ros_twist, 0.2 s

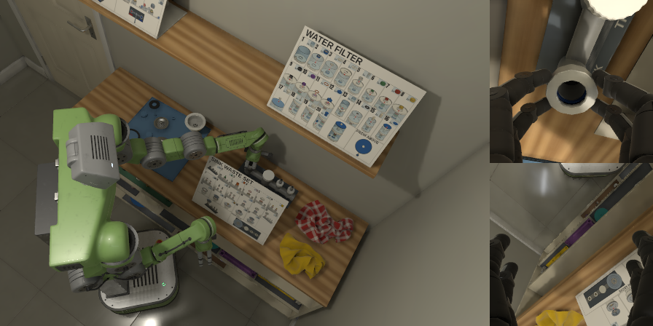R 363 -141 202, 1 0 -100, 0 100 0, 126, tips 18 -74 147, 18 74 147, -18 74 147, -18 -74 147. L 676 270 103, 0 0 -100, -44 -90 0, 42, tips 19 29 146, 18 -29 146, -18 -30 146, -18 30 146. Base. Camera 274 -549 1775, 19 43 -88, 97 -20 12

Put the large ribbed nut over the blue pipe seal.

right_twist: {linear: {x: 0.000, y: 0.000, z: 0.000}, angular: {x: 0.00, y: 0.00, z: 0.00}}
right_gripper: {position: 0.126}
right_thumb: {thumb_x: 0.000, thumb_y: 0.000, thumb_z: 0.000}
right_index: {index_x: 0.000, index_y: 0.000, index_z: 0.000}
right_middle: {middle_x: 0.000, middle_y: 0.000, middle_z: 0.000}
right_ring: {ring_x: 0.000, ring_y: 0.000, ring_z: 0.000}
left_twist: {linear: {x: 0.000, y: 0.000, z: 0.000}, angular: {x: 0.00, y: 0.00, z: 0.56}}
left_gripper: {position: 0.044}
left_thumb: {thumb_x: 0.002, thumb_y: 0.015, thumb_z: 0.001}
left_index: {index_x: 0.000, index_y: -0.007, index_z: 0.000}
left_middle: {middle_x: 0.000, middle_y: -0.007, middle_z: 0.001}
left_ring: {ring_x: 0.000, ring_y: 0.012, ring_z: 0.001}
cmd_vel: {linear: {x: 0.000, y: 0.000}, angular: {z: 0.00}}
